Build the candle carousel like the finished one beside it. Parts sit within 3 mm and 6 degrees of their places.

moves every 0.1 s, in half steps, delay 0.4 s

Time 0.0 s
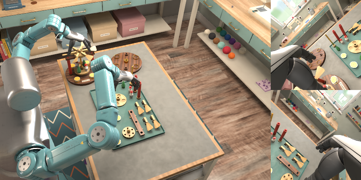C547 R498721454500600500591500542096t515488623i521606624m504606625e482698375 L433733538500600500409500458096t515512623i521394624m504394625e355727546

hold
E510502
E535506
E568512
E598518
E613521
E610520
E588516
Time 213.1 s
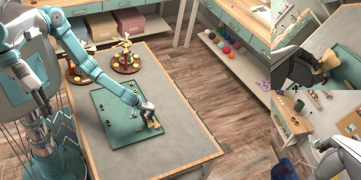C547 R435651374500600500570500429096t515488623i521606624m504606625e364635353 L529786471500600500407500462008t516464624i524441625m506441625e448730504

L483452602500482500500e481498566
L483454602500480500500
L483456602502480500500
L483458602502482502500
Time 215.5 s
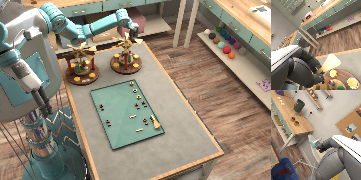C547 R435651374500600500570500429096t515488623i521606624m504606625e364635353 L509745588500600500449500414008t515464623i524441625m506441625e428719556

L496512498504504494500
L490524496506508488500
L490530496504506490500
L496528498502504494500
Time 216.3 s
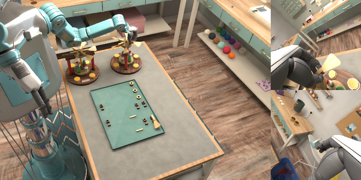C547 R435650374500600500570500429096t515488623i521606624m504606625e364635353 L508751588506600503446506416008t515464623i524441625m506441625e422723553

L500500500
hold
hold
L498500496502514500500
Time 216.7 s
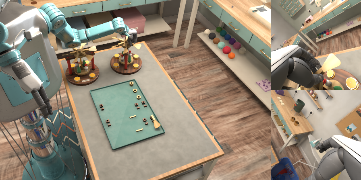C547 R435651374500600500570500429096t515488623i521606624m504606625e364635353 L508754588507600503445506416008t515464623i524441625m506441625e421723553

L494500492502530502500
L490500490502538504500
L490500490502538502500
L492500490502536502500
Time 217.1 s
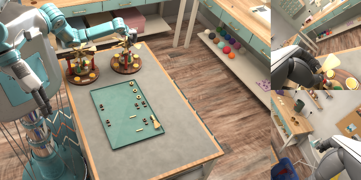C547 R435651374500600500570500429096t515488623i521606624m504606625e364635353 L509754588507600503443507418008t515464623i523441625m506441625e420723554

L492500490502536502500
L490500492502538502500
L488500492502538502500
L488500494502536502500
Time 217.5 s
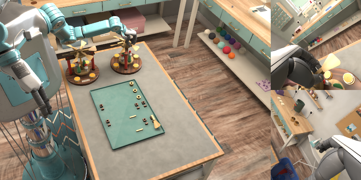C547 R435651374500600500570500429096t515488623i521606624m504606625e364635353 L506754586505600503423506437008t515464623i523441625m506441625e414720558

L488500494502536502500
L488502494502536502500
L488502496504538502500
L486500498504538502500
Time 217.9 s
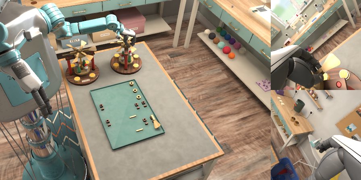C547 R435651374500600500570500429096t515488623i521606624m504606625e364635353 L504754584505600504409506460008t515464623i523441625m506441625e408715562

L486500498502536500500
L486500498502536500500
L486502498504534500500
L492500500502522500500e496492506
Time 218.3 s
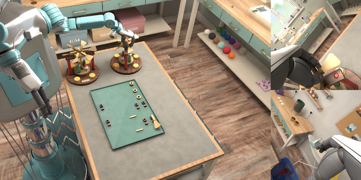C547 R435651374500600500570500429096t515488623i521606624m504606625e364635353 L502755583504600505401505486008t515464623i523441625m506441625e404709567

L496500500
hold
hold
hold
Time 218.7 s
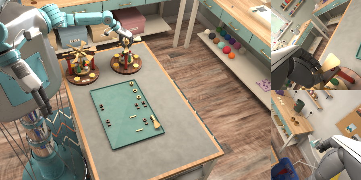C547 R435651374500600500570500429096t515488623i521606624m504606625e364635353 L499755583506600506401506509008t515464623i523441625m506441625e402705570

hold
Lt500497500i500502500m500501500
Lt501500500i500500501m500501500
Lt500501500i500499500m500499500
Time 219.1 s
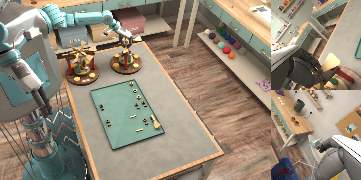C547 R435650374500600500570500429096t515488623i521606624m504606625e364635353 L499755583506600506401505509008t515464623i523441625m506441625e402705570

Lt500502500i500498500m500498500
Li500498499
Lm500498500
Lt500501500i500499500m500498500
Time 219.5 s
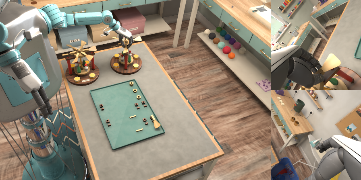C547 R435651374500600500570500429096t515488623i521606624m504606625e364635353 L499755583506600506401505509011t515466624i523440625m506440626e402705570

Lt500502500m500498500
L502490498e502502498
L502470494t500502500i500499500e504508494
L508460478e508512492
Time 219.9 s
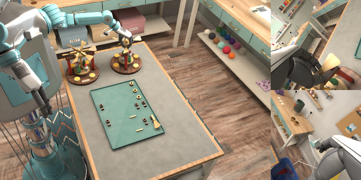C547 R435651374500600500570500429096t515488623i521606624m504606625e364635353 L499755583506600506401505509013t515467624i524438625m506438626e402705570

L517464452e514512494
L527478426500496502500t500503500i500498500m500498499e522516492
L535498406500492502500i500498500
L539512398498488502500m500498500
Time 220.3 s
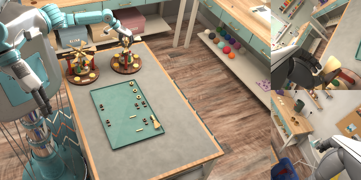C547 R435651374500600500570500429096t515488623i521606624m504606625e364635353 L500749580506600506401505508017t515469624i524437625m506437626e403707569

L539522396498486500500
L539528398498486500500
L539532398496486500500
L539532398496486502500
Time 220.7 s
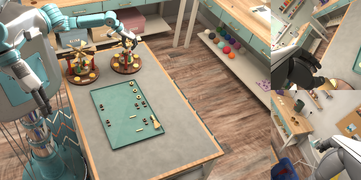C547 R435651374500600500570500429096t515488623i521606624m504606625e364635353 L507749560504600506400504502021t515472624i524435625m506435625e409712566

L537534400498486502500
L537534400498486500500
L537536400498486500500
L537536400498486502500
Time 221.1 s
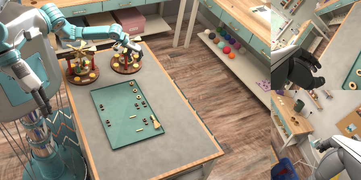C547 R435650374500600500570499429096t515488623i521606624m504606625e364635353 L515756539503600504400503491022t515472624i524435625m506435625e420721556

L537536400498486502500
L537534400496486500500
L537534398496488500500
L537536400498488500500
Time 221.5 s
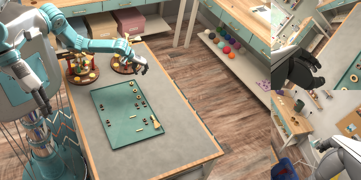C547 R435650374500600500570499429096t515488623i521606624m504606625e364635353 L523763518501600503402502481022t515472624i524435625m506435625e431728542

L537538400498486500500
L537538400498486500500
L537540402498488500500
L533540410498490500500
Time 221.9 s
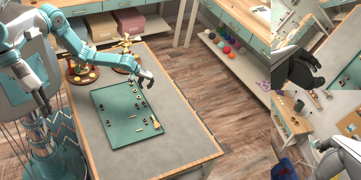C547 R435651374500600499570499429096t515488623i521606624m504606625e364635353 L531771497501600502404501471022t515472624i524435625m506435625e440731523

L529540420498494500500
L521538440
L514532464
L506522482
